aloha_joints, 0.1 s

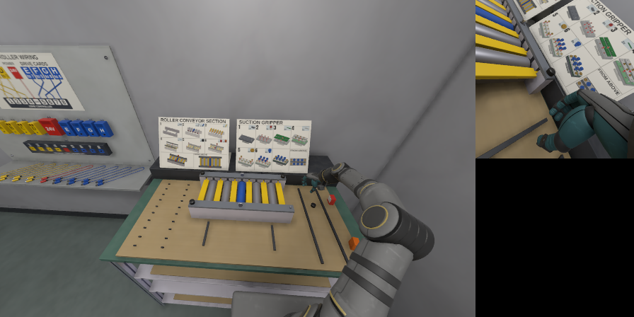R joints 47 48 34 74 8 39 -59, 599 -156 117, 1 0 -100, 90 43 1, 36, tips 13 15 105, 18 63 106, 4 64 105. Torso joints 578. Base. Camera 27 163 715, 80 5 -60, 6 -100 0
[0.822, 0.838, 0.594, 1.292, 0.137, 0.687, -1.027, 0.45, 0.013, 0.015, 0.105, 0.018, 0.063, 0.106, 0.004, 0.064, 0.105, 0.578, 0.000, 0.000, 0.000]

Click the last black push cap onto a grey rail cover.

[0.930, 0.897, 0.627, 1.301, 0.140, 0.725, -1.183, 0.45, 0.013, 0.015, 0.105, 0.018, 0.063, 0.106, 0.003, 0.063, 0.105, 0.578, 0.000, 0.000, 0.000]
